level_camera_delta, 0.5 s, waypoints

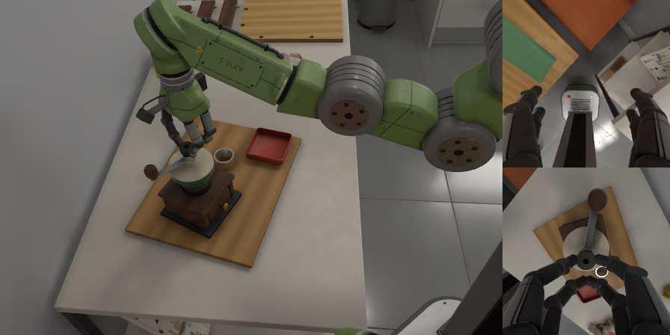R -158 625 615, 0 100 0, -71 0 71, 22, tips 19 -19 146, 18 19 146, -18 5 146, -18 -5 146. L 76 686 120, 0 100 0, -60 0 80, 126, tips 18 74 147, 18 -74 147, -18 -74 147, -18 74 147. Base. Camera 832, -5 76 65, 100 7 0

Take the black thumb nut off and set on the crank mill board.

R493499503499451501485t500522490i500468484m500471482r500529482 L500500500500500500500
